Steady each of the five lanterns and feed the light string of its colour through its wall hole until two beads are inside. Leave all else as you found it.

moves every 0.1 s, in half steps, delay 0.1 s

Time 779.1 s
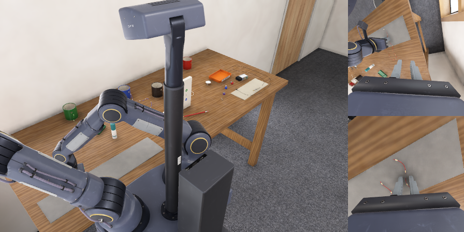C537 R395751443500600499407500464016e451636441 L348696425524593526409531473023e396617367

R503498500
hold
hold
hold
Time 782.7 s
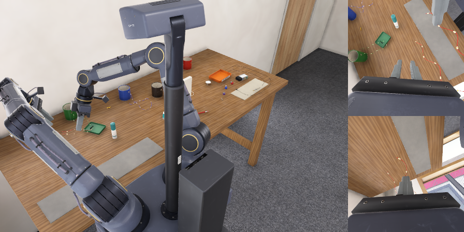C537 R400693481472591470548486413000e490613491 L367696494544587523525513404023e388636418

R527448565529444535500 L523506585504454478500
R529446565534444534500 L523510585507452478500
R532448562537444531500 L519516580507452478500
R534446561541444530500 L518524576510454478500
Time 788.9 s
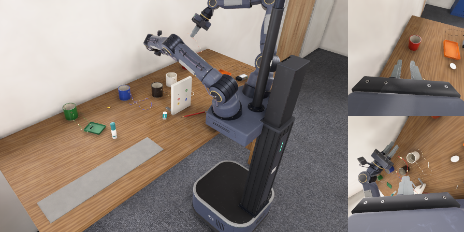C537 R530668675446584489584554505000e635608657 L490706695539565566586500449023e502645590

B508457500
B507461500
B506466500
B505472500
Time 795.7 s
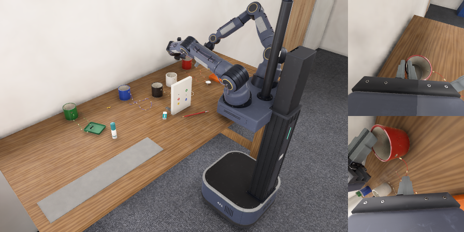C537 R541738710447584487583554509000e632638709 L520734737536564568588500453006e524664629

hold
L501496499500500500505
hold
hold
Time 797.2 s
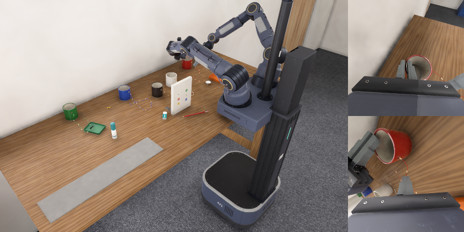C537 R538737712447584487583554509000e631639709 L520734737536565567588500453006e524664629

R493494504501490501500
R498496507501484501500
R500496508500482500500e501522513
R500496506500480500500
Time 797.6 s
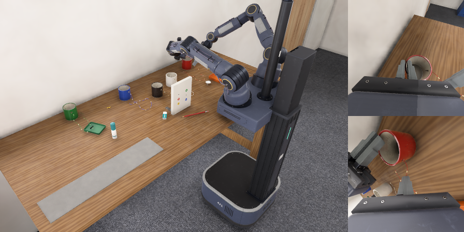C537 R537737713448584483582555516000e631642711 L520734737536565567588500453006e524664629

R498496504500484500500
R500498503500488500500
R500498500
hold
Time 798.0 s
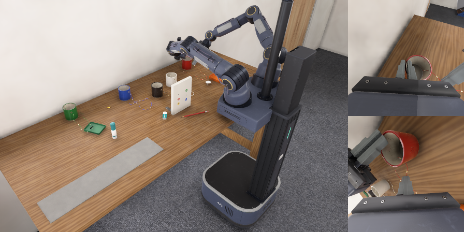C537 R537737714450584477580554525000e631645713 L520734737536565567588500453006e524664629

hold
hold
hold
hold
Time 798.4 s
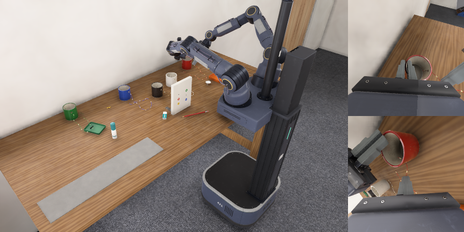C537 R537737714450584477580554525000e631645713 L520734737536565567588500453006e524664629

hold
hold
hold
hold
hold
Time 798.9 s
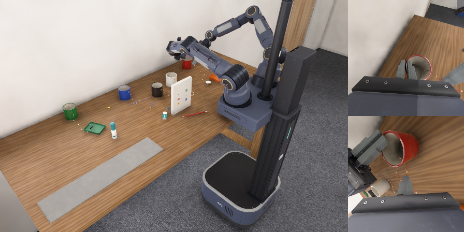C537 R537737714450584477580554525000e631645713 L520734737536565567588500453006e524664629

R500498500500494500500
R498498504500488500500
R499498511500482500500
R501498513501476501500
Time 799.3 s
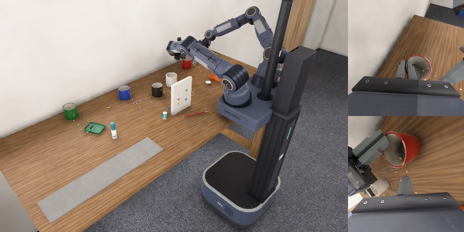C537 R537736715452584474579554529000e631647713 L520734737536565567588500453006e524664629

R499500514507472505500
R498504515512470508500
R498504515518474511500
R498504513521480514500
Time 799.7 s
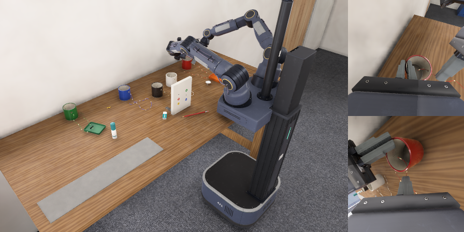C537 R536737719454584470569555548000e631653716 L520734737536565567588500453006e524664629

R495502513522486515500e519520512
R495502513520492517500e526524514
R497502511516498515500e521518511
R497500506512498510526e514512506
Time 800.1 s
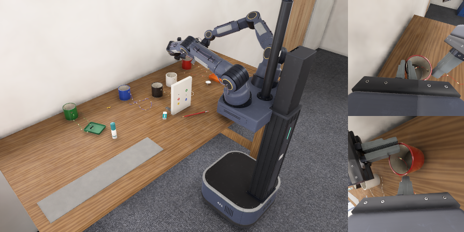C537 R535738722448582478558554561000e635656718 L520734737536565567588500453006e524664629

R499498501
hold
hold
hold
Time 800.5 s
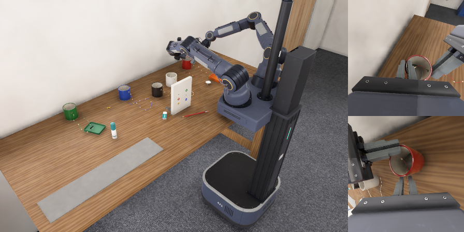C537 R535738723445581481556553564019e637657719 L520734737536565567588500453006e524664629

hold
hold
R508500490500492500500e507520507
R513502485500484500500e516532512
R519504483500480500500e521540514
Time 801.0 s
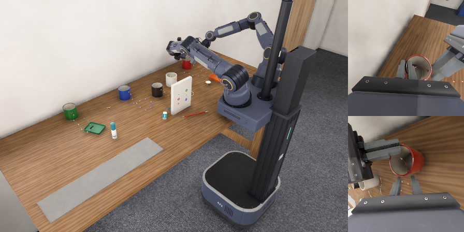C537 R535738722445581479554553565026e637658719 L520734737536565567588500453006e524664629

R518502484500482500500e515534511
R512502489500488500500e510528508
Re500512503
hold
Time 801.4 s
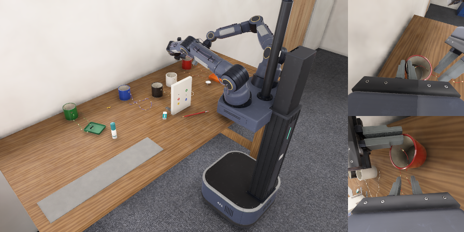C537 R539739720448581473546553571026e641664721 L520734737536565567588500453006e524664629

hold
R497504497
R494510497e494520503
R493512495e496528504
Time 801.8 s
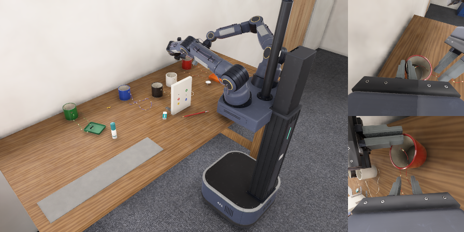C537 R538739720448581473546553571026e641665721 L520734737536565567588500453006e524664629

R494510497e496528504
R497506497
hold
hold
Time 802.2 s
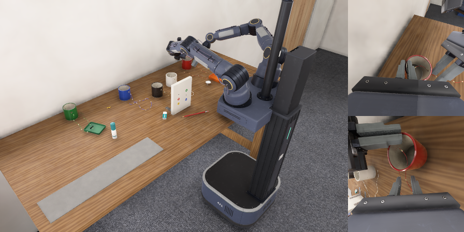C537 R537742719449581473546553571026e641669722 L520734737536565567588500453006e524664629

R501498499500500500474
hold
R500498497
hold
hold
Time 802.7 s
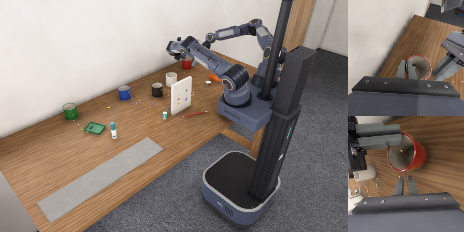C537 R537742719448581473546553571005e641669722 L520734737536565567588500453006e524664629

hold
R501496499
R500488500
R499480501
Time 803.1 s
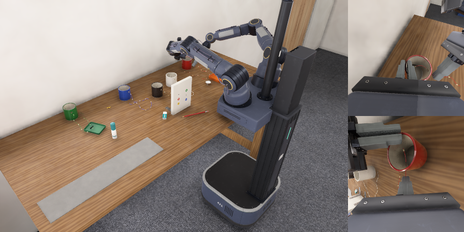C537 R537742719449581472546553571000e641669722 L520734737536565567588500453006e524664629

R497478500
R497482500
R497490503
R496496504
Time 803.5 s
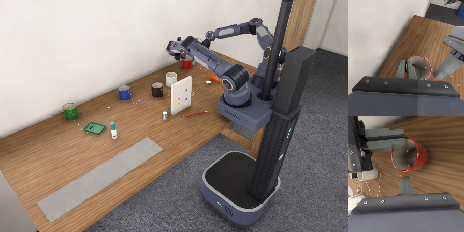C537 R537739720448581473546553571000e641667722 L520734737536565567588500453006e524664629

R494504505
R493508504
R497506503
hold
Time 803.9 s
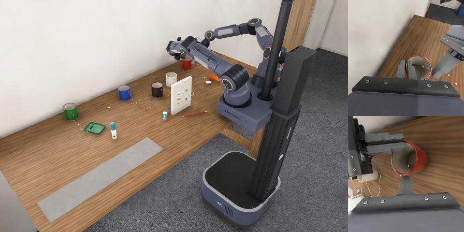C537 R535739722448581472546553571000e639668722 L520734737536565567588500453006e524664629

hold
hold
L499496499501500499510
L499496499501500499509
L499498499
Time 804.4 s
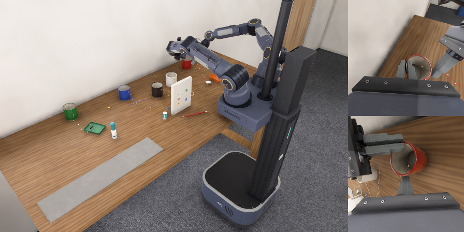C537 R535740722448581473546553571000e639669722 L519734737536564568588500453006e524664629

R500498497500500500526 L500498497
L498494491
L495488486
L492478480
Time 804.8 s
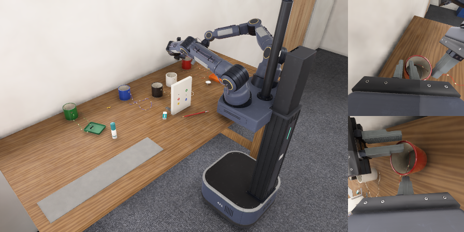C537 R535740722448581472546553571000e639669722 L519733737536564568588500453015e524664629

R503498497 L490470477500500500504
R510488499 L490460474
R518474499 L491454476500500500508
R526456498 L495456480
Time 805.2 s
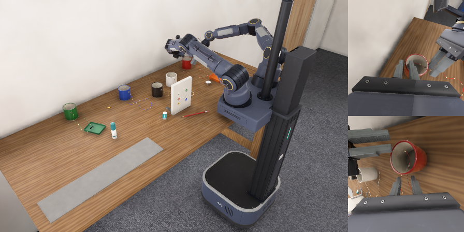C537 R536739722449581472546553571026e640668722 L517728733536564568588500453015e522659625

R527446497 L495462483500502500509
R521452497 L496470487
R516464497 L498480491
R509480498
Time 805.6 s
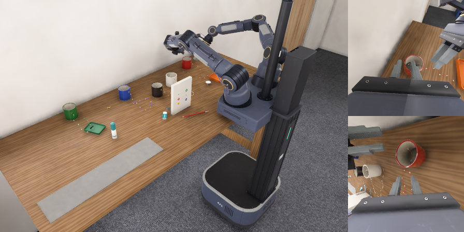C537 R541730722448581473546553571026e645662721 L516720729536564568588500453024e521653622

R503492497 L500496497
hold
hold
R512492489 L509490486
R525482480501500501540 L518482473500500500540
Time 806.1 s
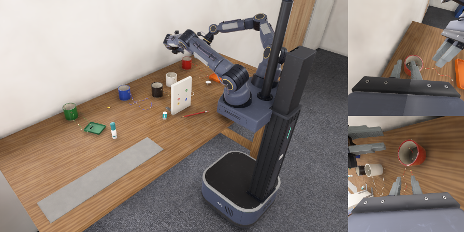C537 R542727722449581472546553571026e646660721 L515719729537564567588500452024e522652622

R544470468501500501540 L531470453500500500540
R559462458500500500540 L538462438500500500540
R570454450500500500540 L548452424500500500540
R578448443500500500527 L552448418500500500530
